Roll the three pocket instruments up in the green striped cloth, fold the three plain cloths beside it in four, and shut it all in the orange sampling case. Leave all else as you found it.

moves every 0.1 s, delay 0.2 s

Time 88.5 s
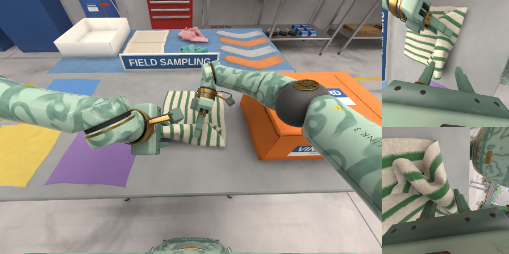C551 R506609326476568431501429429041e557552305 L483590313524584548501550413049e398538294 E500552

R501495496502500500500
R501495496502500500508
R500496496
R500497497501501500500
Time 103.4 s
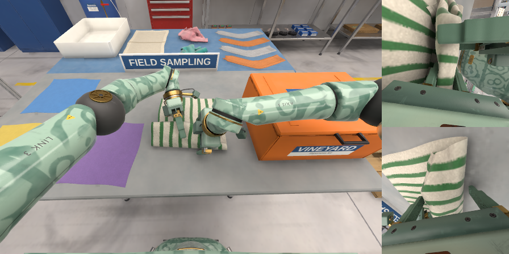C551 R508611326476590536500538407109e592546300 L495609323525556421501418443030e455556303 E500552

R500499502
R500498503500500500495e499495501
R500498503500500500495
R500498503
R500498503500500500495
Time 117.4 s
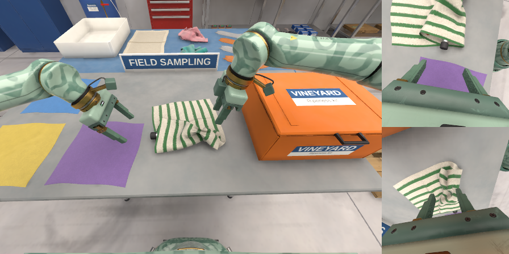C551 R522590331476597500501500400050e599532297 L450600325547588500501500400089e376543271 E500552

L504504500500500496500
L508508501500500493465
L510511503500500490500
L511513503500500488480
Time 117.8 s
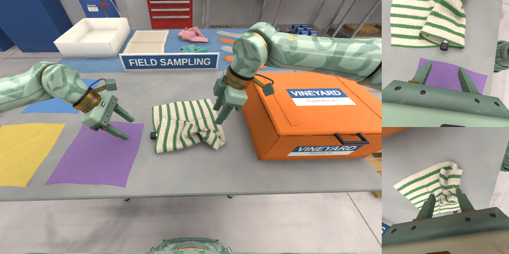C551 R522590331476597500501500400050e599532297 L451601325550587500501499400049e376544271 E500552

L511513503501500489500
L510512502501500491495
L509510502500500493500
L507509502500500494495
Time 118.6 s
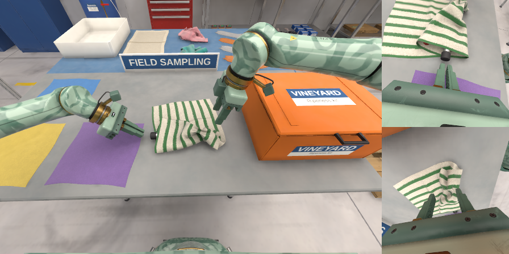C551 R522590331476597500501500400050e599532297 L459611328569572500500499400000e378554271 E500552

hold
hold
hold
L503500500
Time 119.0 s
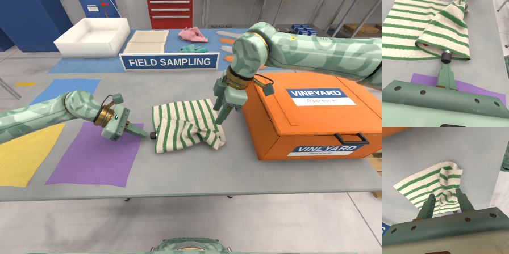C551 R522590331476597500501500400050e599532297 L461613328572570500500499400000e379556272 E500552

L505500500
L507500500
L507499499
L508499499
L509499499
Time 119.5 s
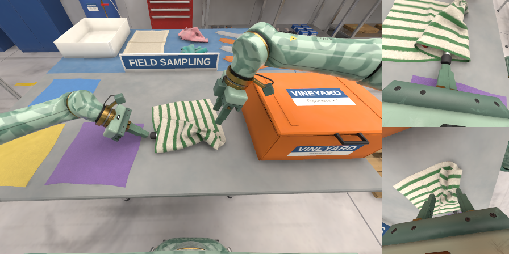C551 R522590331476597500501500400050e599532297 L462613328572570500500499400000e380557273 E500552

L509499500
L510499500
L510500500
L510500500
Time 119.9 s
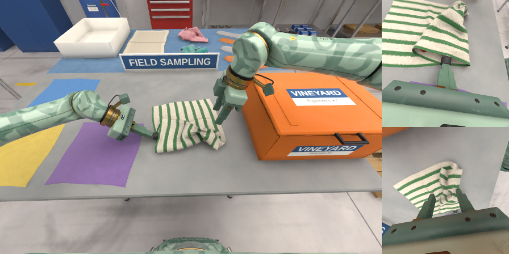C551 R522590331476597500501500400050e599532297 L466613328572570500500499400000e381557275 E500552

L510499500
L510499499
L510500499
L510500500
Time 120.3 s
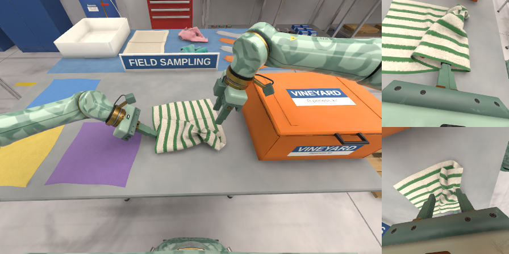C551 R522590331476597500501500400050e599532297 L471613328571570500500499400000e383558277 E500552

L510499500
L509499499
L508499499
L508500499
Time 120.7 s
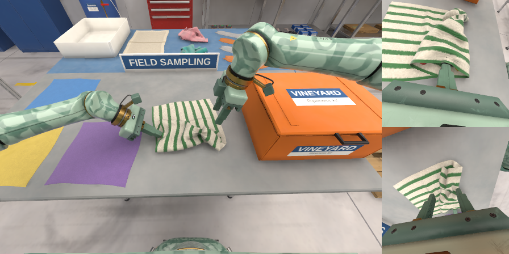C551 R522590331476597500501500400050e599532297 L475613328571570500500499400000e385559279 E500552

L507500500
L506500500
L503499500
hold
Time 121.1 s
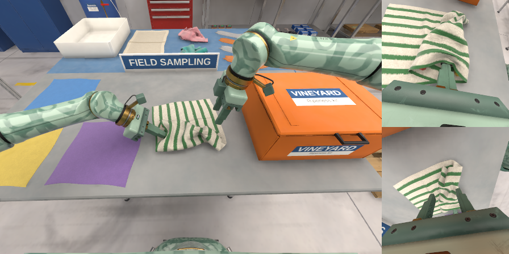C551 R522590331476597500501500400050e599532297 L478613328571570500500499400000e387559280 E500552

hold
hold
L495499499
L490499500
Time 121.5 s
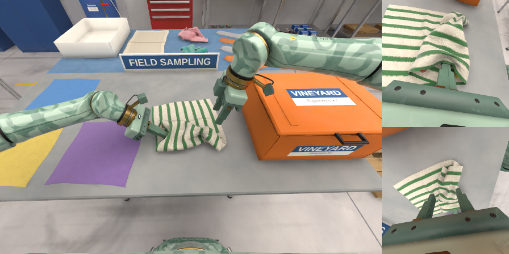C551 R522590331476597500501500400050e599532297 L478613328571570500500499400000e387559280 E500552

L486499500
L485500500
L485500500
L487499500500500499516
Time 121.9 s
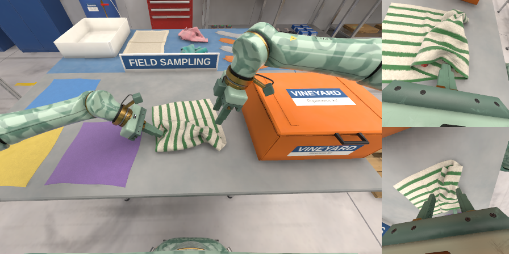C551 R522590331476597500501500400050e599532297 L473613328571570500500499400000e384558278 E500552

L491499501
L495500501500500500527
L497500500
L497500500500500500520
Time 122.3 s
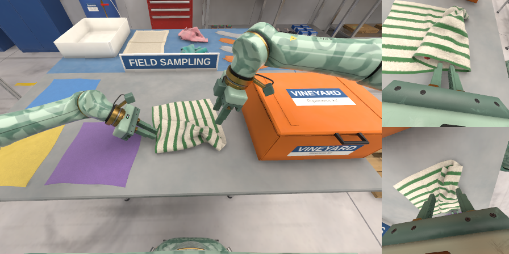C551 R522590331476597500501500400050e599532297 L469613329572569500500499400030e382558276 E500552

hold
L498500500500500500520
hold
L499500500
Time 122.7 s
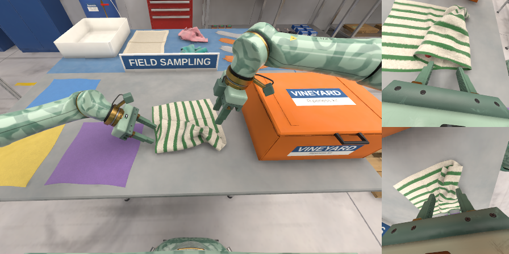C551 R522590331476597500501500400050e599532297 L468613329572569500500499400076e382558275 E500552

hold
hold
L500499500
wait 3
L503500499
L506500499
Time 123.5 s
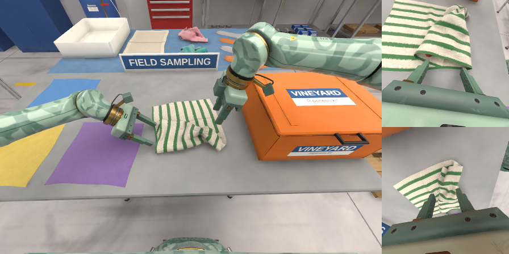C551 R522590331476597500501500400050e599532297 L468613329572569500500499400076e382558275 E500552

L508500499
L508499500
L509499500
L510500500
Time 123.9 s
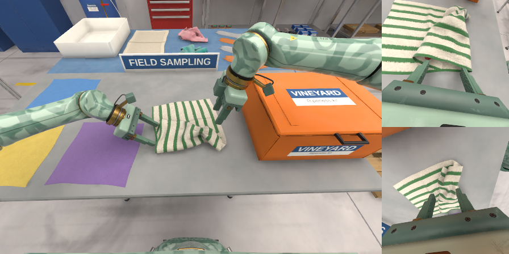C551 R522590331476597500501500400050e599532297 L471613329572569500500499400076e383559277 E500552

L510500499
L510500500
L510499500
L509500500e504497506
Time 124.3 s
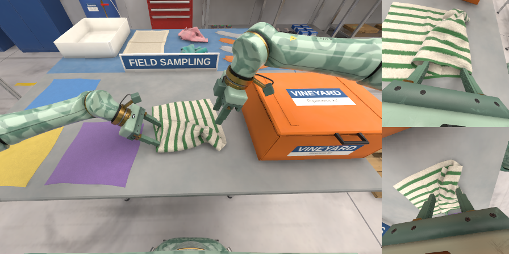C551 R522590331476597500501500400050e599532297 L475613329572569500500499400076e385559279 E500552

L508500499e503497505
L506499500
L504500499
hold
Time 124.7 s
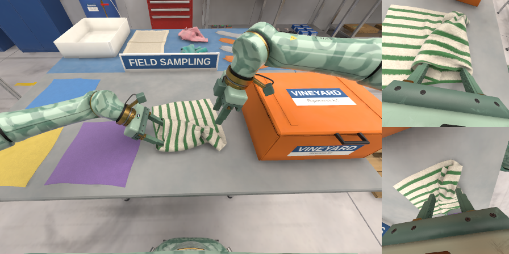C551 R522590331476597500501500400050e599532297 L478613329572569500500499400076e387558281 E500552

hold
hold
L500499500
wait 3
R500500501501497499500 L496497499
R500500503502494499497 L492494499
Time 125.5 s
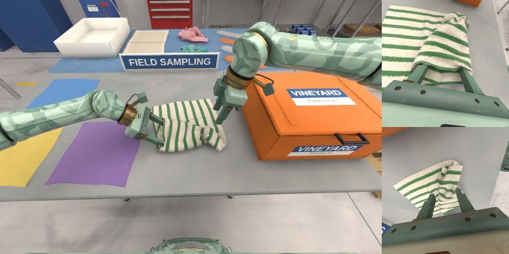C551 R522590331476597500501500400050e599532297 L478613329572569500500499400076e387558281 E500552

R500500504502491498500 L489492500
R500500504502490498500 L488492500
R499500505502488498500 L487491500
R499499505503488497497 L487490499
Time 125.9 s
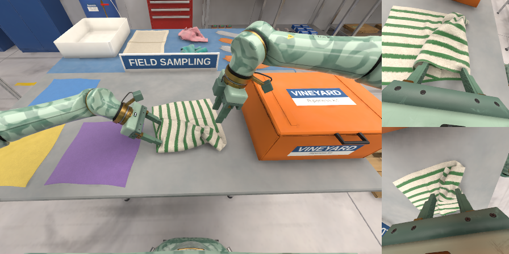C551 R522590333479598500512502401047e597531298 L474610329572569500501499400076e385557279 E500552

R499499506503488497500 L489489499
R499499506503487497500 L491490499500500500497
R500500507502486498500 L494490500501501501500
R500500508502487498500 L495490501502502502493
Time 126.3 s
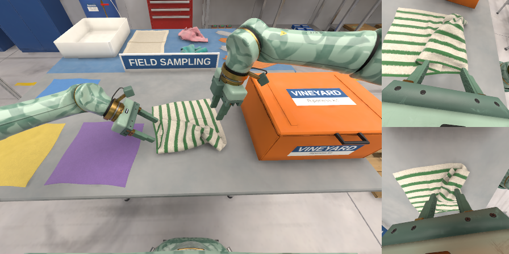C551 R521590335483598500531505405044e594529299 L469606329572569500501499400076e382554276 E500552

R499500509502486498500 L495489502503504503500
R499500509502485498497 L496489503504506505496
R499500509502485497500 L496488505505508507500
R499500510502484497500 L496488506506509508496
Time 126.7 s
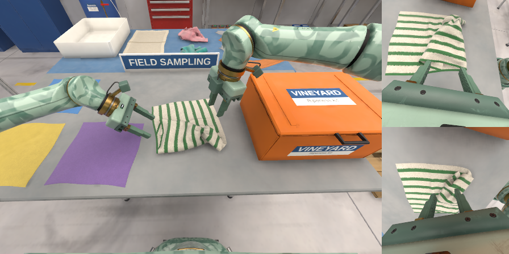C551 R521590339485599499548506412044e591528300 L467602330570572499496503400065e381552276 E500552

R499500511502484498500 L496487507507511509500
R499501511502484498500 L496488508508512510497
R499501511502484497500 L496489508508513510500
R498500511502483497497 L496490508509513510496
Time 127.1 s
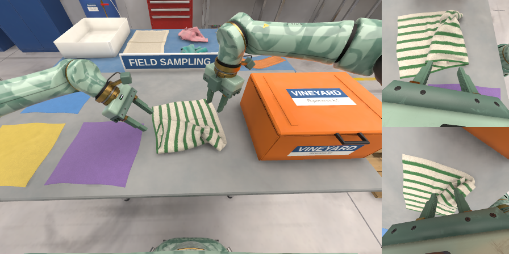C551 R521590344490599498569506428041e585527302 L465597333559581497479512403058e384546281 E500552

R498500510502484498500 L496491509509513511500
R499500510502485498500 L496493509509513511496
R499501510502485498500 L497495509508512510500
R499501509502486498500 L498497508507511509500
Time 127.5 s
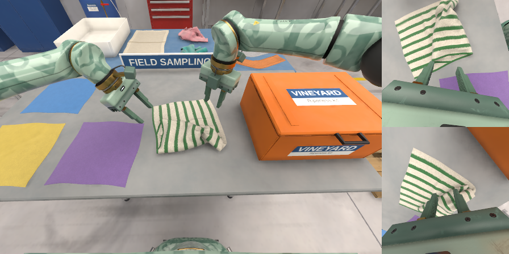C551 R520591349493600499585505447038e580526304 L464593337545589498458519411050e388540286 E500552

R498501508502487498500 L498498507506512508500
R499500507501487499500 L499499506504513507496
R499500506501487499500 L500501506503514507500
R499501507501488499500 L500501506503514507500
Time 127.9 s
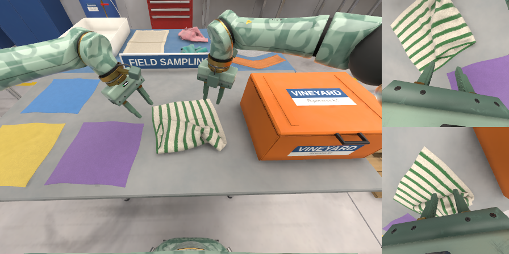C551 R519591352496600500594504465038e575526305 L463592341534594498440520422046e393536290 E500552

R498501507500487499500 L500501506503514507500
R498501506500487499497 L500500507503514507496
R499501505501488499500 L501501507503514508500
R499501505501489499500 L502501507503514508500
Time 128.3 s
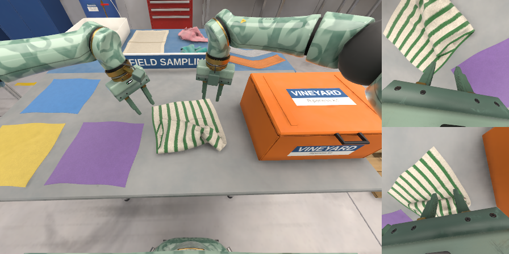C551 R519592355498600499599502484035e571526305 L463593344524597496424516438042e399533294 E500552

R499501506500489499500 L502501506503514507500
R499501506500489499500 L501500507503513507496
R499501505501489499500 L500500506502512506500
R499501504501490499500 L501500506502512506500
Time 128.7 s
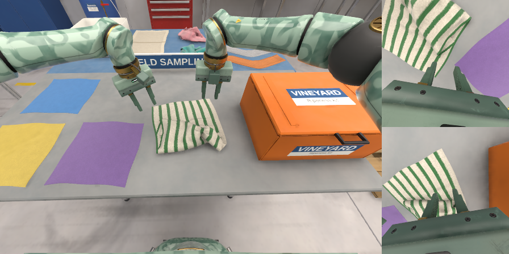C551 R518593358499600499600501500035e568527306 L463594347512599496411509455038e405530298 E500552

R499501504500490499500 L502501506502512506500
R499501504500491499500 L502500506503511505496
R499501504500492500500 L501501505502509505500
R499500503501494500500 L500500504502508504500
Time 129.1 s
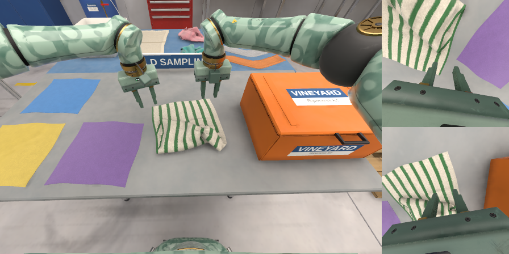C551 R518593360500600500599500515035e565527306 L464594349504600498404503471034e411528300 E500552

R499500502501496500500
R500499500
hold
hold
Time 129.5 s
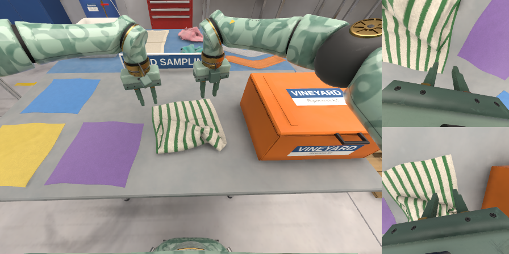C551 R517594361500600500598500521035e564528306 L464594351500600499402500478034e413527301 E500552

hold
B502500500
B506500500
R500500500 B510500500
B513500500
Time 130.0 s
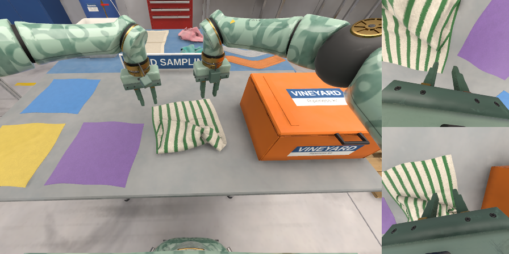C551 R518593361500600500598500521035e564528306 L464594351500600499402500478034e413527301 E500552

B516500500
B518500500
B519500500
B519500500
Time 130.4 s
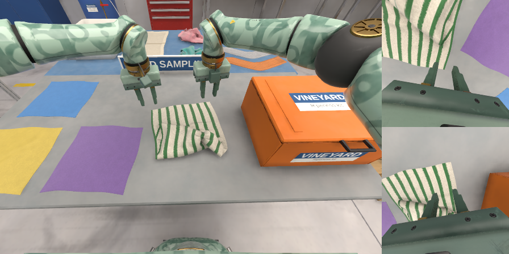C551 R518594361500600500598500521035e564528306 L464594351500600499402500478034e413527301 E500552

B518500500
B516500500
B513500500
B510500500
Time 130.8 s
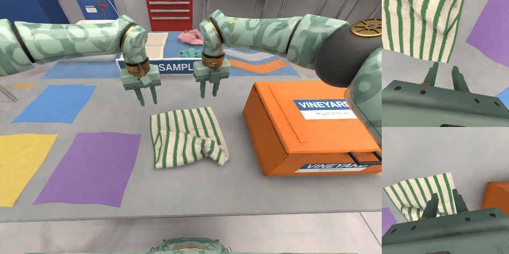C551 R518594361500600500598500521035e564528306 L464594351500600499402500478034e413527300 E500552

B506500500
hold
hold
R500500499 L500500499
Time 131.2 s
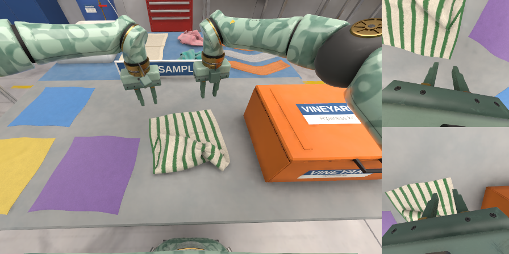C551 R518594361500600500598500521035e564528306 L464594351500600499402500478034e413527300 E500552

R500505500 L500505500
R500511501 L501511500
R500516501 L501515501
R500518501 L501517501
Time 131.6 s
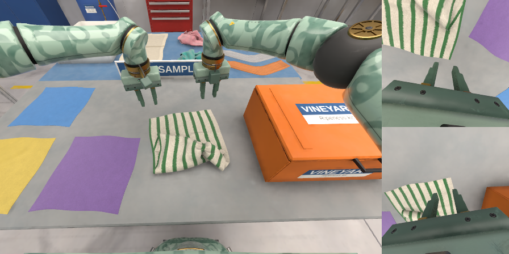C551 R518596361500600500598500521035e564529306 L464597351500600499402500478034e413528301 E500552

R500519502 L501518501501500500500
R500519502 L501518500
R499517501 L501515500
R499513501 L501513500
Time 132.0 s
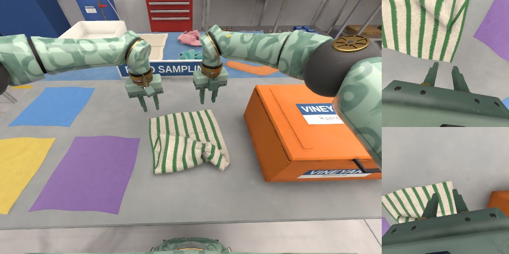C551 R517604362500600500598500521035e562534306 L464604351500600500402500478034e414533301 E500552

R500507500 L501507500
hold
hold
hold
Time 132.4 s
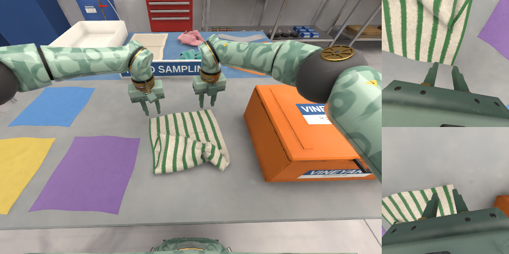C551 R517608362500600500598500521035e561537306 L465608351500600500402500478034e414535302 E500552

hold
hold
R500499500 L500499500
hold
L500499500
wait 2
R500503500 L500503500
R500506500 L500506500
R500508500 L500508500
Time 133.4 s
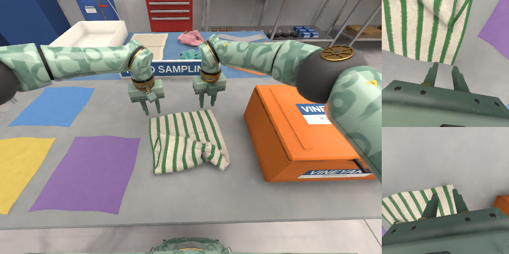C551 R517608363500600500598500521035e561537307 L464608352500600500402500478034e415535302 E500552

R500509501 L501509500
R500509501 L501510500
R499510500 L500510500
R499508500 L500508500
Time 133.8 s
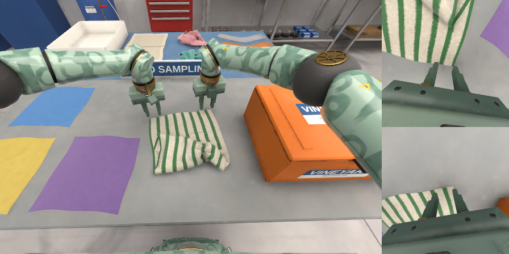C551 R517612363500600500598500521035e559540306 L465612352500600500402500478034e415537302 E500552

R500506500 L500506500
R501503500 L500503499
L500501499
hold
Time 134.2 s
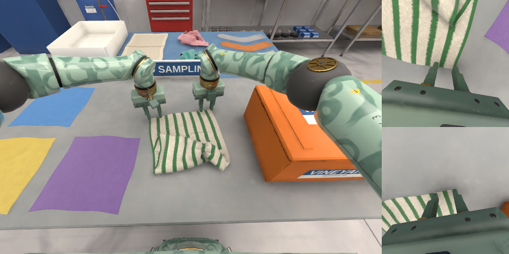C551 R517615363500600500598500521035e558542306 L465615352500600500402500478034e416539302 E500552

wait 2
R500500499
R500501499 L500501499
R500502500 L500502499
R500502500 L500502500
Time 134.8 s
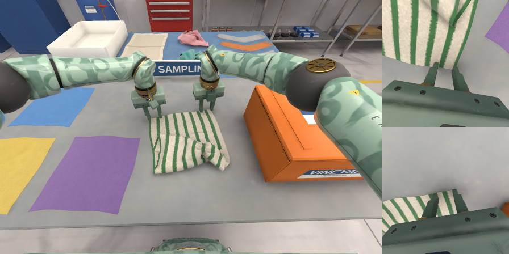C551 R517616363500600500598500521035e558542306 L465616352500600500402500478034e416539302 E500552

R500502499 L500502500
R500502499 L501503499
R500502500500500500494 L501503499500501500495
R499502499 L501502500
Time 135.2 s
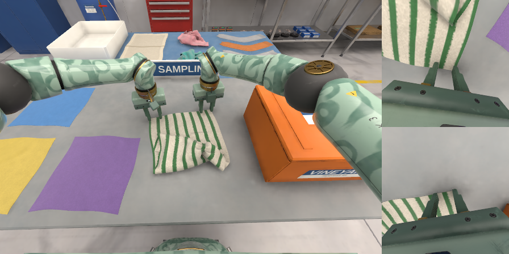C551 R517617363500600500598500521035e558543306 L465617352500600500402500478034e416540302 E500552

R498503499500500500493 L501503500500500500492
L502503501
R498502500500500500496 L503503501500500500496
R497502499 L503503501
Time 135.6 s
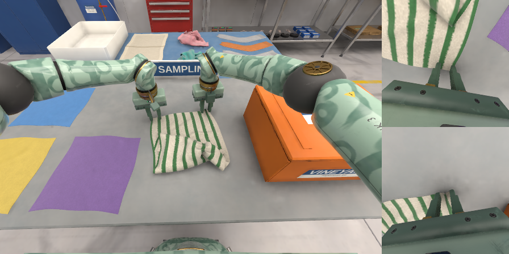C551 R517617364500600500598500521022e558543307 L465617353500600500402500479023e417541303 E500552

R497503499500500500495 L502503500500500500494
R497503499 L502502500
R497502500500500500496 L502502500500500500496
R497502500 L503503501
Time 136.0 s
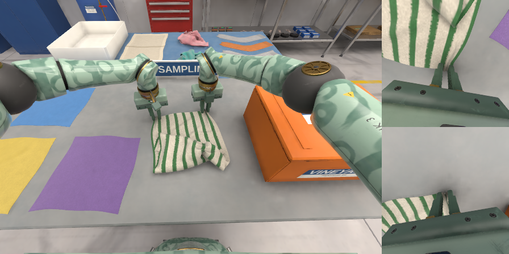C551 R516617363500600500598500521014e557543306 L466617353500600500402500479013e418541303 E500552

R498503499500500500497 L502503501500500500497
R498503499 L502502500
R497502499 L502503500500500500495
R497503499499500500495 L503503500
